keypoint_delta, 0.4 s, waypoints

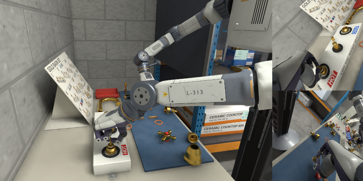R 86 366 882, 0 100 0, 40 0 -92, 0, tips 18 36 106, 19 53 108, 7 44 68, -10 40 61, -21 39 55. L -76 343 450, -8 100 3, 95 8 -31, 0, tips 18 -36 106, 19 -53 108, 7 -45 66, -10 -42 59, -22 -41 54. Base. Camera 416, 1 35 94, 100 -2 0

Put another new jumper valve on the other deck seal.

R437478440505500505496500493t500503499i501498498m500501499r500501499l500500499 L498513499502499500502500500t500498499i501502499m500500500r500501501l500500500 B500500500
